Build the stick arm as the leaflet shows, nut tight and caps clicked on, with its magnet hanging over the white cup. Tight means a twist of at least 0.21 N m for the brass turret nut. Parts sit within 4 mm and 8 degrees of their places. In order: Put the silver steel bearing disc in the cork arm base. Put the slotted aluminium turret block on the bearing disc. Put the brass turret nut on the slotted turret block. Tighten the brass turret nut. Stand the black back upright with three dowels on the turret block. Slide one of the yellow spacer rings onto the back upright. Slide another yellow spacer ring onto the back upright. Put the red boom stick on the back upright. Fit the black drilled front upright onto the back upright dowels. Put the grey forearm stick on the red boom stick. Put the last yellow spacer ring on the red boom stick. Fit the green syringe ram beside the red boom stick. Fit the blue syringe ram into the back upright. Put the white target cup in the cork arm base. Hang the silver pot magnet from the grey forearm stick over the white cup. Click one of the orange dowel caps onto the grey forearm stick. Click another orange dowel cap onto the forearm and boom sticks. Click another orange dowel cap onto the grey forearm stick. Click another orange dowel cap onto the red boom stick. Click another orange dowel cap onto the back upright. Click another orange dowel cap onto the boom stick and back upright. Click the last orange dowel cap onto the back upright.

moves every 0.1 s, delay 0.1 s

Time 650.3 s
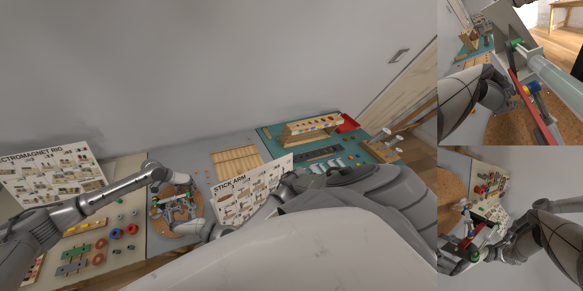C552 R458642295456523587410496456020t516533635i525568635m507569636r489543572e573635308 L457687317508595470404500473011t516463634i525436635m507436635r489435631e376609264 E476552

R517475540487507511500
R520477543487509509500e527477516
R521480546487510508500e526475516
R522482547487510506500e526474514
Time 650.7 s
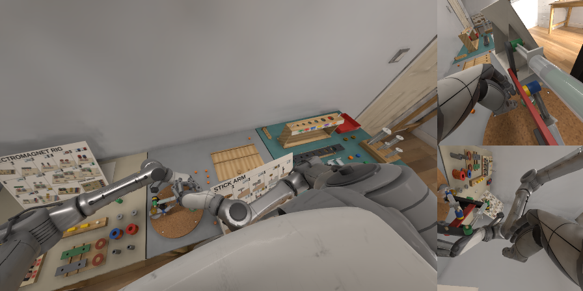C552 R466632313461535586408475469020t516533635i525568635m507569636r489543572e583626315 L457687317508595470404500473011t516463634i525436635m507436635r489435631e376610264 E476552

R523485547487511505500e525474513
R523487547488511504500
R523488547488511503500
R524489547488512501500
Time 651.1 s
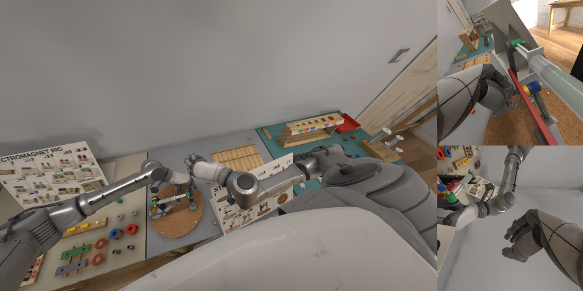C552 R477626336472551582407463492020t516533635i525568635m507569636r489543572e597611321 L457687317508595470404500473011t516463634i525436635m507436635r489435631e376610264 E476552

R525490548488512501500e518468512
R525491547488512501500e517466512
R525493547488513501500e516468510
R526495548488514502500e513470508
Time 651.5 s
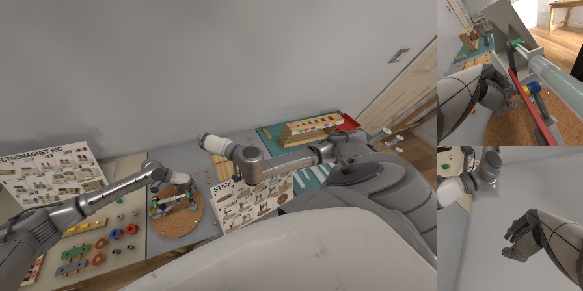C552 R488624357485566574409462515020t516533635i525568635m507569636r489543572e605597326 L457687317508595470404500473011t516463634i525436635m507436635r489435631e376610263 E476552

R524497544489513502500
R516498527493509501500
hold
R500499499
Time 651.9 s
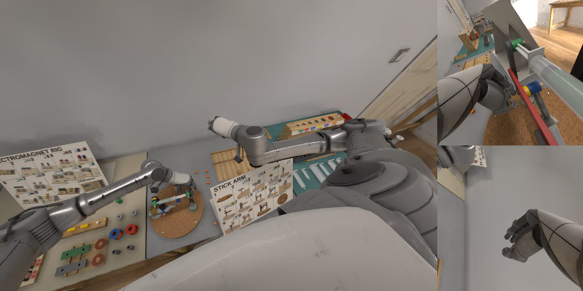C552 R496623369492573567412463531020t516533635i525568635m507569636r489543572e609589327 L457687316508595470404500473011t516463634i525436635m507436635r489435631e376610263 E476552

hold
hold
hold
R499500499
hold
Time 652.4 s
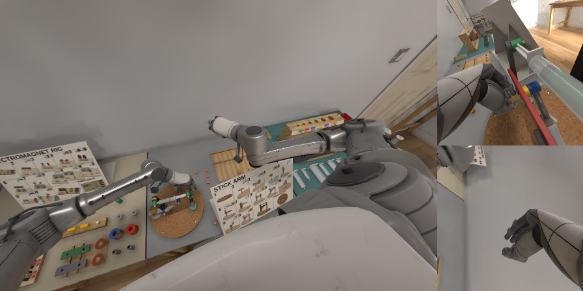C552 R496623369493573568412463531020t516533635i525568635m507569636r489543572e609590327 L457687317508595470404500473011t516463634i525436635m507436635r489435631e376610263 E476552

R499500498
hold
R499499498
hold
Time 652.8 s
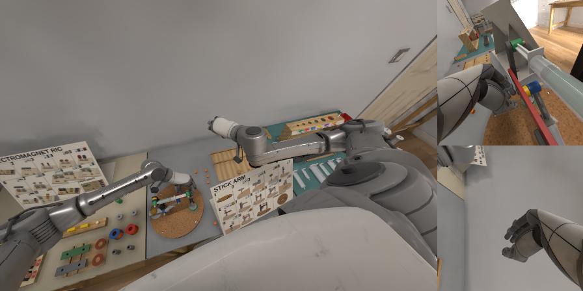C552 R495623369493573568412463531020t516533635i525568635m507569636r489543572e609590327 L457687317508595470404500473011t516463634i525436635m507436635r489435631e376609263 E476552

R505499509497503500500
R515500527493509502500
R523502538490514503500
R526504540489516503500e503484505
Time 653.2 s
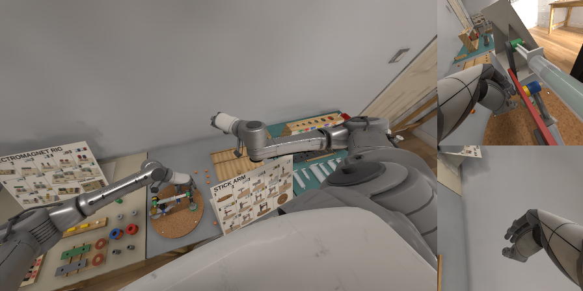C552 R501624379499579561418464544020t516533635i525568635m507569636r489543572e610586328 L457687317508595470404500473011t516463634i525436635m507436635r489435631e376610263 E476552

R525506538490516503500
R524508536491516503500
R523510533491517503500
R522511531492518503500
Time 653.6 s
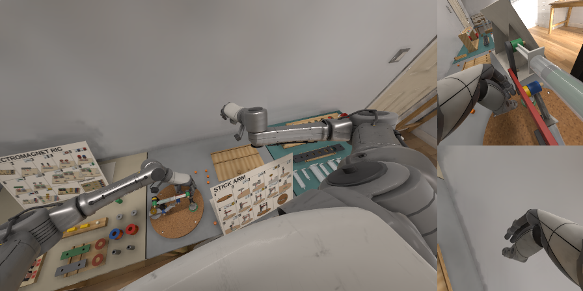C552 R511628393506587550430468564020t516533635i525568635m507569636r489543572e611583329 L457687316508595470404500473011t516463634i525436635m507436635r489435631e376610263 E476552

R521514529493517503500
R521516526494517503500e491506505
R521518523494518503500
R520520521495519503500
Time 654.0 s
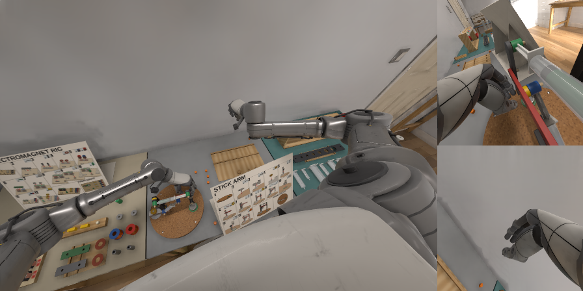C552 R521635405513592537451474583020t516533635i525568635m507569636r489543572e609584330 L457687316508595470404500473011t516463634i525436635m507436635r489435631e376610263 E476552

R519522519495519503500
R519523517496518502500
R518524515496518502500
R517526512497519503500
